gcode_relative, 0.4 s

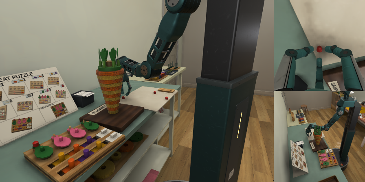R 586 -60 807, 0 0 -100, -88 48 0, 38, tips 0 -27 152, 23 13 152, -23 13 152. Base. Camera -342 603 1185, 72 -62 -30, -66 -75 -3

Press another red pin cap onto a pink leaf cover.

G91 G1 X0.1 Y-0.2 Z-10.3 A0.0 B0.0 C0.0 S30.0
M100 (thumb) 0.0 4.4 0.7
M100 (index) -4.2 -1.9 0.7
M100 (middle) 3.9 -2.3 0.0
